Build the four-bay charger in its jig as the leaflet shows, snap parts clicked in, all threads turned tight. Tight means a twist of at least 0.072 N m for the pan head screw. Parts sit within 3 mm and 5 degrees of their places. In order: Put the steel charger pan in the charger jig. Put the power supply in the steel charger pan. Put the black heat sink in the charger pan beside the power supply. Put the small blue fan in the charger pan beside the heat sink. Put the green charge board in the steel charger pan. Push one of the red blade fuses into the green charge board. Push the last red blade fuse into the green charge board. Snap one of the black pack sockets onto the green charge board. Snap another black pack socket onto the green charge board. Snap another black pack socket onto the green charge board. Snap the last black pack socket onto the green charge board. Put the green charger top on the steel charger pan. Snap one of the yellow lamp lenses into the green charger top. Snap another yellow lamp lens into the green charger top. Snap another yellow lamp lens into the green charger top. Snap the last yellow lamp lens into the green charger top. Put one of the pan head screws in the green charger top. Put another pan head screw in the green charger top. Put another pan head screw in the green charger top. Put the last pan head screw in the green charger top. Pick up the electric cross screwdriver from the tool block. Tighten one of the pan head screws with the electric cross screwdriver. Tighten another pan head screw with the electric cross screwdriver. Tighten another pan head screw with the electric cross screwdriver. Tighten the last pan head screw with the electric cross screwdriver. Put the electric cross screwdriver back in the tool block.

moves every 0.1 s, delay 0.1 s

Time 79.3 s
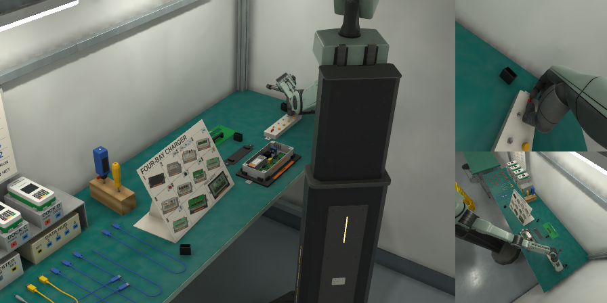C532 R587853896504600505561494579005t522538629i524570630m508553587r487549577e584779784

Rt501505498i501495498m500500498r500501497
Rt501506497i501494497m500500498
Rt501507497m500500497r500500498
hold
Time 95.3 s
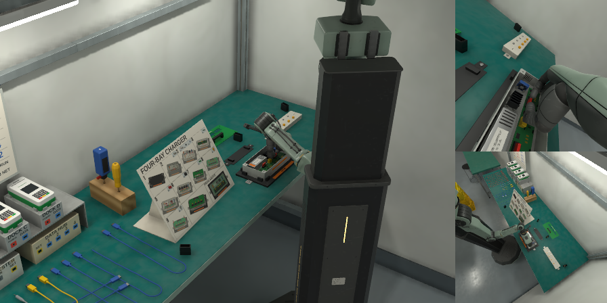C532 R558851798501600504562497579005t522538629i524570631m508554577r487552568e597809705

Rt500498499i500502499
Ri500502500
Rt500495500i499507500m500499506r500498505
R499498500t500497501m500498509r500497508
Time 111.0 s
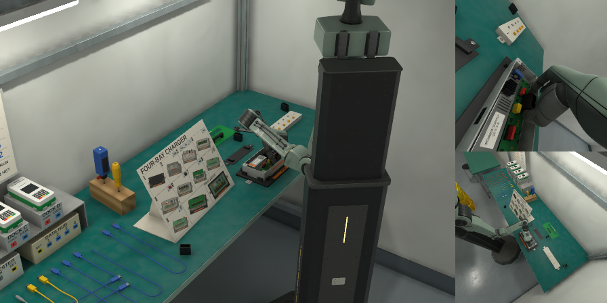C532 R559848790525596485568493573022t516527648i525582650m508554576r486552568e587808714

R500499500503497506500t503494500i496508500m500500507r500497508
R501498499504495510500t502497501i495504500m500500507r500497508
R502497498506494512500t502500501m500500507r500499506
R501497499507494512500t501501500m500499506r500500504
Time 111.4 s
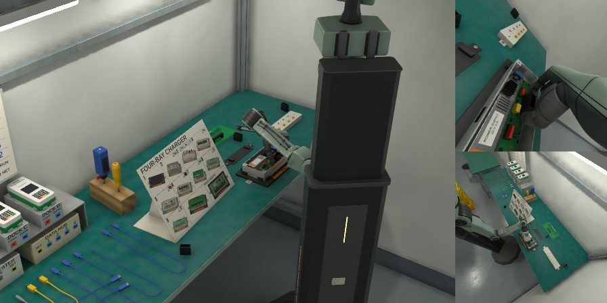C532 R559847791516598491564497577032t519521649i521590650m508553584r487548576e593809708

R501498499507494512500r500500503
R501498499506494511500m500500502
R500499500504496507500
hold
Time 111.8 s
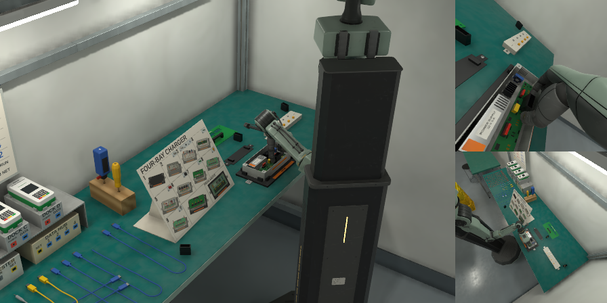C532 R558846791500600501557500582030t519522648i520590650m508553589r487548579e601809700

R500500500
hold
hold
hold
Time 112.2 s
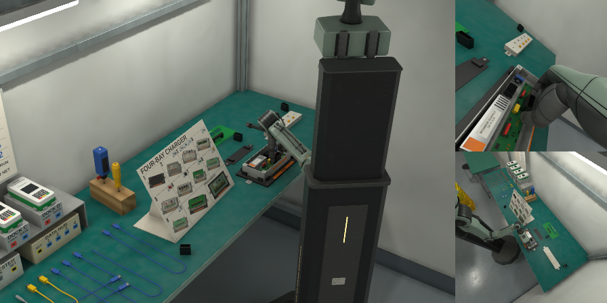C532 R558846791499600501557500582030t519522648i520590650m508553589r487548580e601809700

hold
hold
Rt500501500i500498500
R499500501t500504500i500495500
Ri500495500
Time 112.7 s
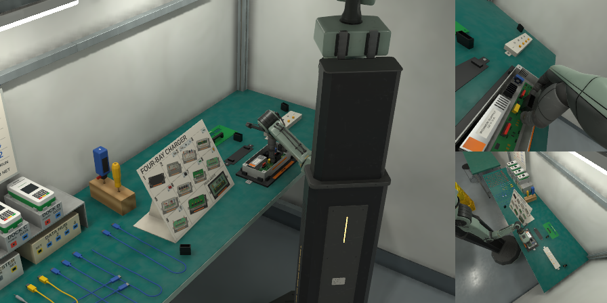C532 R558846791499600501557500582028t519523648i520588650m508553589r487548580e601809700

Rt500504500i500495500
Rt500503500i500494500
Rt500503500i500494500
Rt500503500i501494500
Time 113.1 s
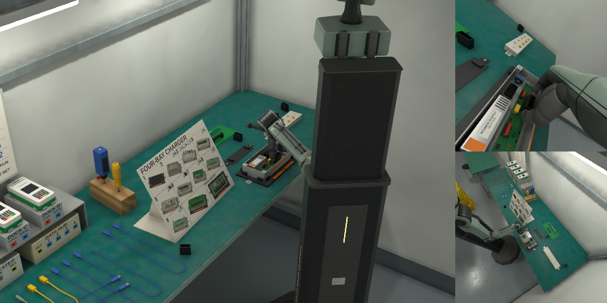C532 R558846791499600501557500582021t520527648i520582650m508553589r487548580e601809700

Rt499500500i500498499
Rt501513497i502485496m500500499r500500498
Rt502527492i504472490m500500496r500500496
R500501499t504537487i507464485
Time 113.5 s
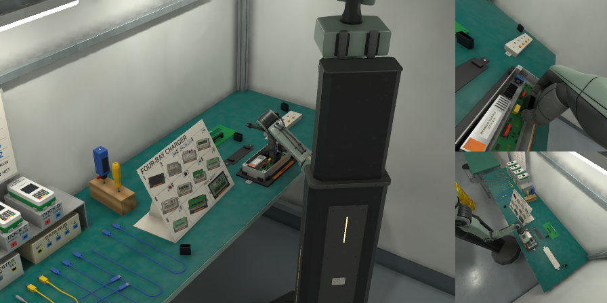C532 R558846791499600501557500582019t519529648i520580650m508553588r487548578e601809700

R500504499t504536488m500500496r500500496
R500507499i507464485m500500496r500500497
R501510498m500500496r500500497
R501512498m500500496r500501497
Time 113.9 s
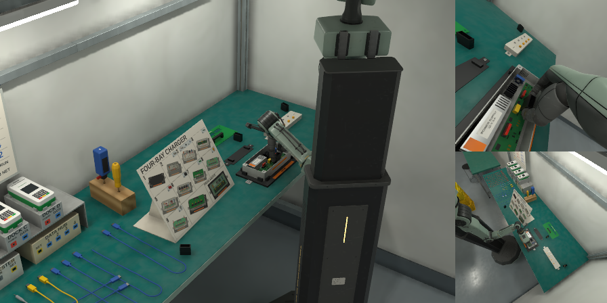C532 R558847791498600502557499582017t520530648i520580650m508553582r487549573e601809700

R500512498
Rm500500496r500501497
hold
Rm500500497r500501497
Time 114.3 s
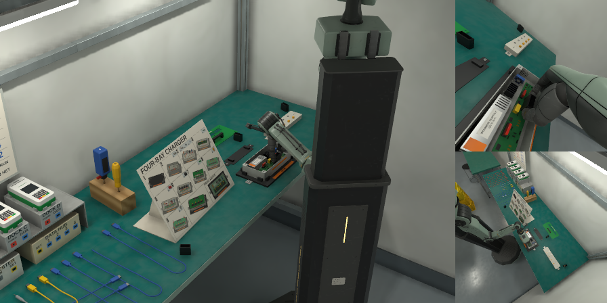C532 R558847791498600502557499582017t520530648i520580650m509553578r487550570e601809700

R501510498t503527492i505472490
R500505499t501509498i502490498m500500501r500500501
R500500500t500499500i500500501
R500499500i499500500
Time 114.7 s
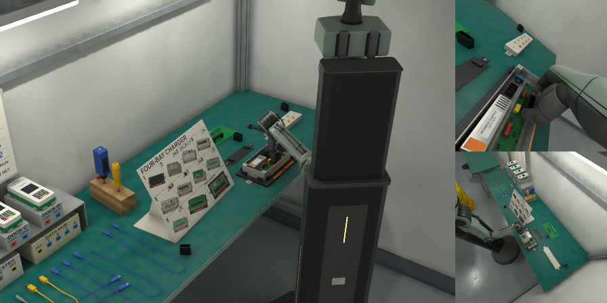C532 R558847791498600501557500582019t520529648i520582650m509553578r487550570e601809700

Rt500499500
Ri500500499
Rt500498500i500502499
R500499500t500495500i500505499m500500504r500499503
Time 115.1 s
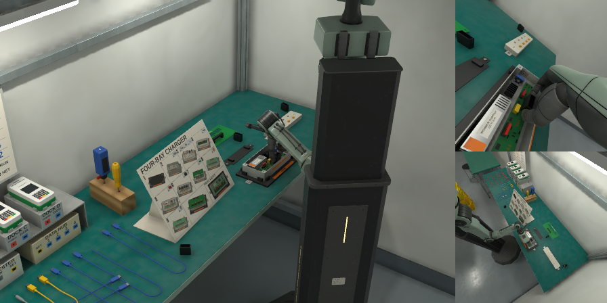C532 R558847791499600501557500582021t520528648i520584650m509553578r487550570e601809700

Rt500494501i500506500m500500507r500499506
Rt500497501m499500507r500499507
R500499500i500501501m499500507r500499506
R500493500
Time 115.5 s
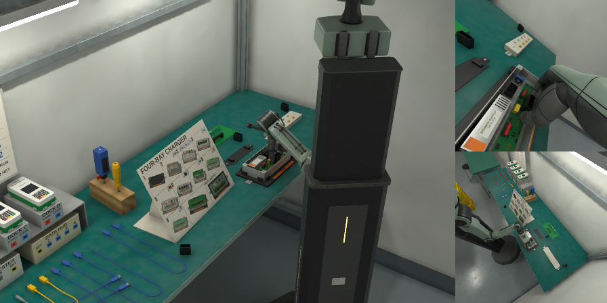C532 R558846791499600501557500582029t519523649i520589650m508553586r487548577e601809700

R500486500r500500502
R500483500m500500502
R500484500
R500491500
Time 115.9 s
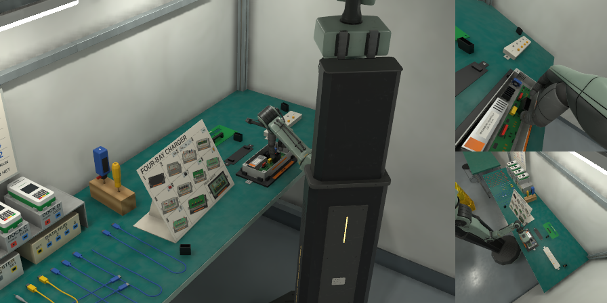C532 R558839791498600501557500582028t520523649i520589650m508552589r487548579e600809702

hold
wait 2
Rt500496501i500505501m500500505
Rt500485502i501517502m499506527
Rt500473500i505524501m498533551
